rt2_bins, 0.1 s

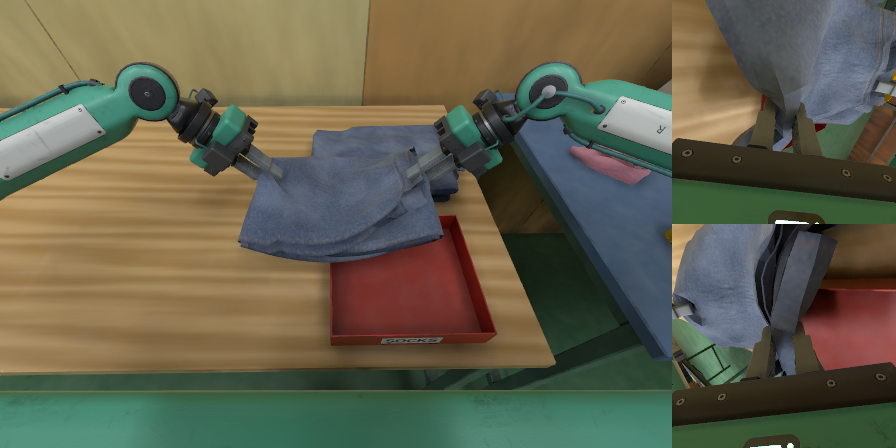R 519 -147 971, 1 67 -75, -1 -75 -67, 18. L 521 115 971, 0 -67 -75, 0 -75 67, 17. Base. Head 0 52. Camera 130 0 1335, 61 0 -79, 0 -100 0

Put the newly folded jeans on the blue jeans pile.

0 137 125 131 128 128 128 233 137 124 130 128 128 128 232 128 128 128 128 128
